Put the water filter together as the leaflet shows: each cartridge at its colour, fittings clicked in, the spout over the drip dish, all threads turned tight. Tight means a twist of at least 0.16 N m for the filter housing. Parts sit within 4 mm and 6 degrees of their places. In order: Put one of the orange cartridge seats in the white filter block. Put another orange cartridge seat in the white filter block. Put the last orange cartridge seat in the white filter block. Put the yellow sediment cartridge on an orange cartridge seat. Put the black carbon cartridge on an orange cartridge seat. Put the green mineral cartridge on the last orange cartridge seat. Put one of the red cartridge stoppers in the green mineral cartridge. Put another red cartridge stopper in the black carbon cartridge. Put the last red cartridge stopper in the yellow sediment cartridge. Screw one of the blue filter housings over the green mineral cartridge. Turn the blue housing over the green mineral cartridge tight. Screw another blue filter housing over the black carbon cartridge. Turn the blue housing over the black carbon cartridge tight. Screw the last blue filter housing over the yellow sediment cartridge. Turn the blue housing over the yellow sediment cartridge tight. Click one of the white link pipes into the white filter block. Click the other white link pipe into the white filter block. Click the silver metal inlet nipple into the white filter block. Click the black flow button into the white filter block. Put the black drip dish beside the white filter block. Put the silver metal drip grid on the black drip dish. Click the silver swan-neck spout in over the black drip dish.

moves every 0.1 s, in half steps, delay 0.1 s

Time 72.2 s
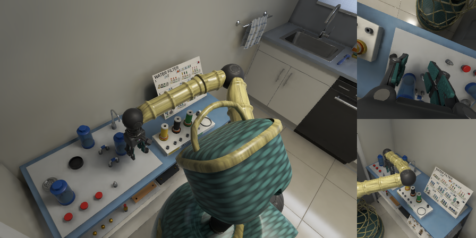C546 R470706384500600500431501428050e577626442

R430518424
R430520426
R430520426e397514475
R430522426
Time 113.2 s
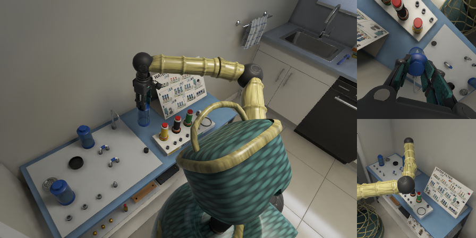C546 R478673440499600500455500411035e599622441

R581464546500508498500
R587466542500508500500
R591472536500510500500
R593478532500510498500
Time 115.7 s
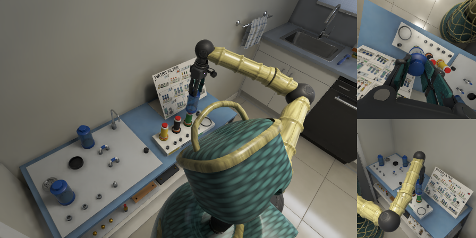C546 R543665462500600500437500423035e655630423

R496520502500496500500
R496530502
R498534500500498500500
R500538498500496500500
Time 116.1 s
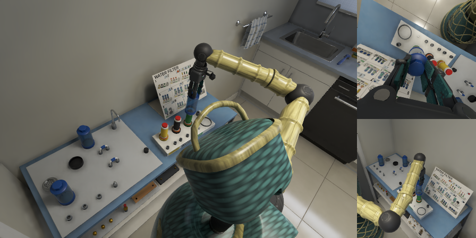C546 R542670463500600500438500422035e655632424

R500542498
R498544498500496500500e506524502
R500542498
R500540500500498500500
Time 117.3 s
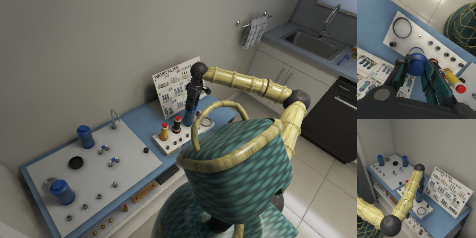C546 R542694463500600500443500418035e657640424

R500506498
hold
R498500500
hold
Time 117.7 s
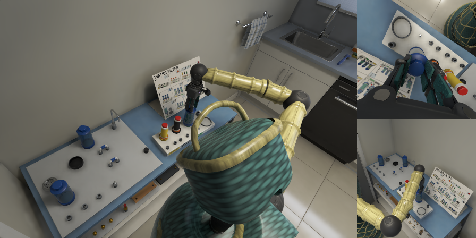C546 R542695463500600500443500418035e657641424

R498498498
hold
hold
R498498496500540500500
R498500496500582500500e500500500
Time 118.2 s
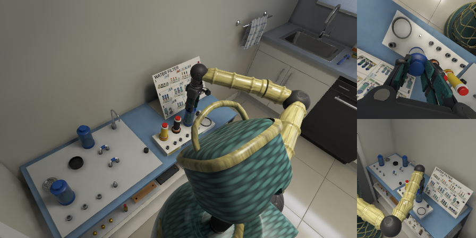C546 R543696463500600500440500420035e657641424

R498500496500598500500
R498502496500598500500
R498502496500600500500
R498502496500600500500e500502500
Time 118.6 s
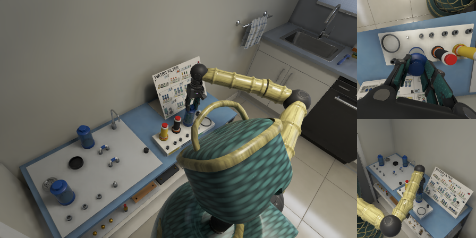C546 R543696463500600500402500480035e657640424

R498502496500600500500
R496502496500598500500
R496502496500600500500
R496502496500600500500
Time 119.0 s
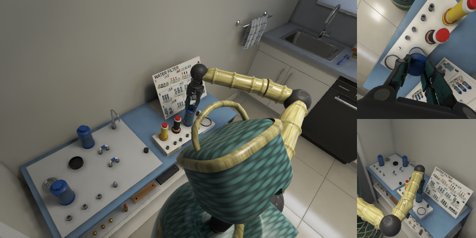C546 R543696463500600500415500553035e657639424

R496502496500598500500e500500500
R496502496500600500500
R496502496500600500500
R496502496500598500500
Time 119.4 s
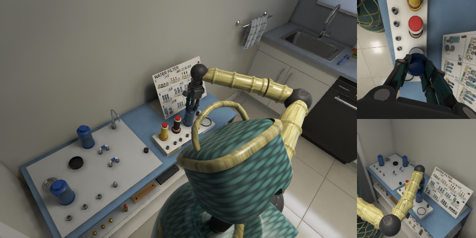C546 R543696463500600500474500597035e657638424

R496502496500600500500e500498500
R496502496500600500500
R496502498500598500500
R496502498500598500500
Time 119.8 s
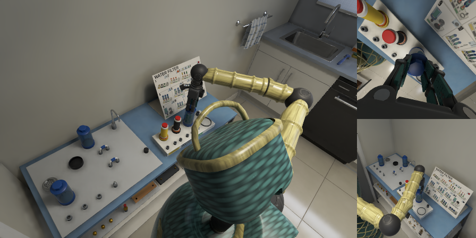C546 R543696463500600500547500588035e657637423

R496502498500600500500e500500500
R496502498500600500500
R496502498500602500500
R496502498500602500500
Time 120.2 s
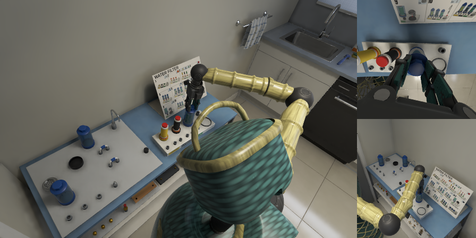C546 R543696463500600500591500540035e657636423

R496502498500604500500e498494500
R496502498500604500500
R496502498500604500500e500498500
R496502498500600500515
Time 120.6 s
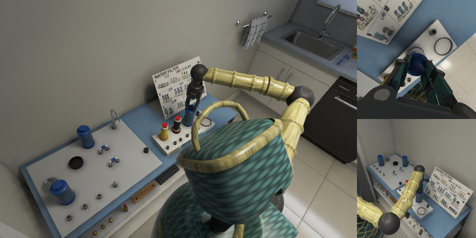C546 R543696463500600500589500455035e657634423

R496502498500566500500
hold
hold
hold
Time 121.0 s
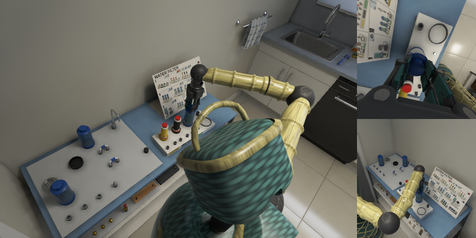C546 R543696463500600500566500425035e657633423

hold
hold
hold
R500500498500496500500
R500498498500464500500
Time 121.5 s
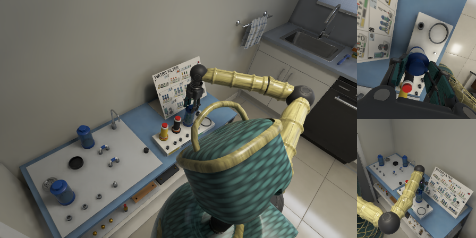C546 R542696463500600500566500425050e657633423

R500496500500424500500
R500496500500404500500e500510502
R498498498500398500500
R498500500500398500500
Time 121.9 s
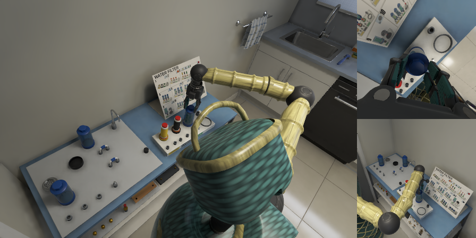C546 R543696463500600500589500455050e657634423

R498500500500398500500
R500498498500398500500e500510502
R500498498500400500500
R500500500500402500500
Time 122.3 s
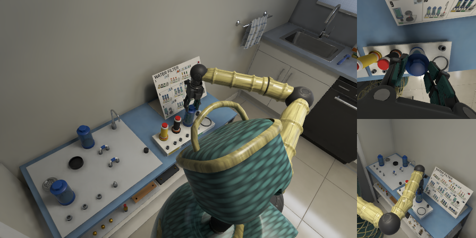C546 R542696463500600500595500532050e657635423

R498500500500404500500
R498500500500404500500e500510502
R500498498500402500500
R500500500500402500500
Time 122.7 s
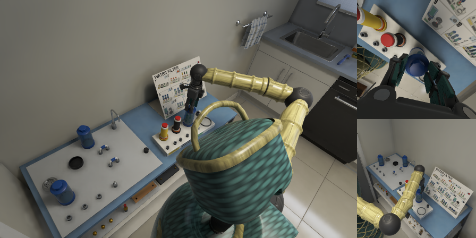C546 R542696463500600500539500592050e657637424

R498498500500402500500
R498498498500402500500e500510502
R500500498500402500500
R500500500500402500500
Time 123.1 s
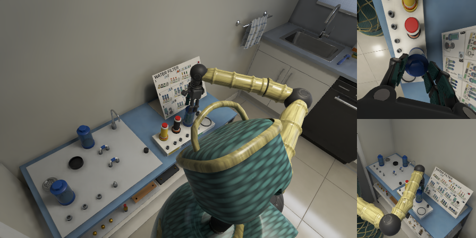C546 R542696463500600500465500594050e657638424

R500500500500402500500
R498500498500402500500
R498500498500402500500e500510502
R500498500500402500500
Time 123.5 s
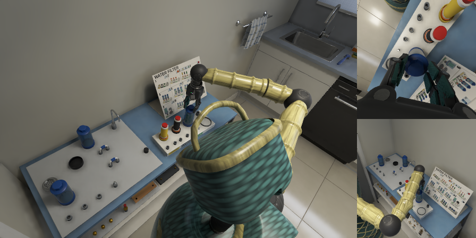C546 R542696463500600500410500545050e657639424

R500498500500402500500
R498500498500402500500
R498500498500402500500e500510502
R500500500500404500500
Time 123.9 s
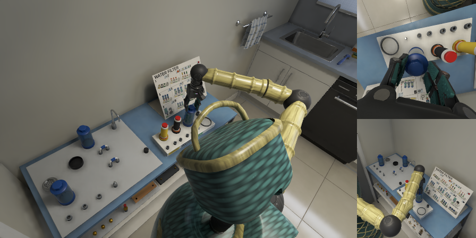C546 R542696463500600500404500471050e657640424

R500502500500404500500
R500502500500432500500
R498500498500474500500
hold
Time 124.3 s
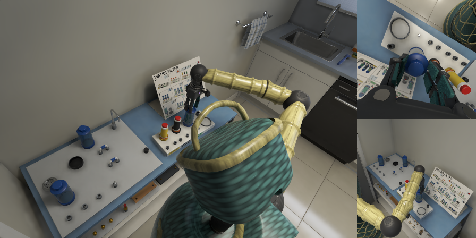C546 R543697463500600500442500419050e657641424

R500500500500500500472
R500500500
hold
hold
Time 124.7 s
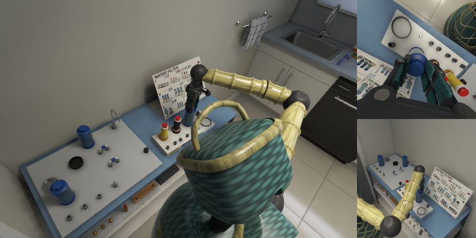C546 R543697463500600500444500417035e657641424

hold
hold
R498498498500542500500
R498500498500584500500e500500500
R498500496500598500500
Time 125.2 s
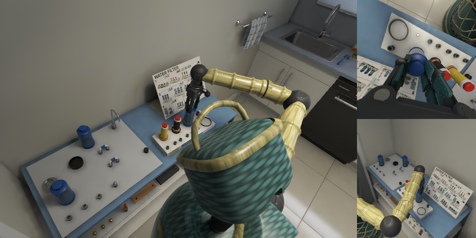C546 R543697463500600500427500432035e657641424

R498500496500598500500
R498500496500598498500
R496500496500598498500e498500502
R496500496500598498500
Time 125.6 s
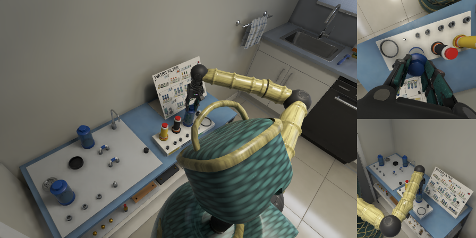C546 R543697463500600500400500500035e657640424

R498500496500598498500
R498500496500598498500
R496500496500598498500
R496500496500598500500e496500502
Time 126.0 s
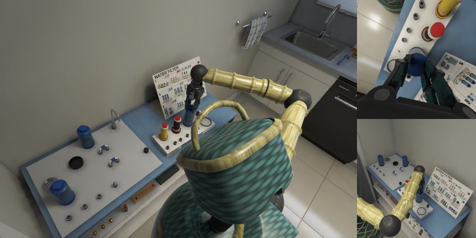C546 R543697463500600500427500568035e657639424

R496500496500598500500
R496500498500598500500
R496500498500598500500
R496500498500600500500e500498500
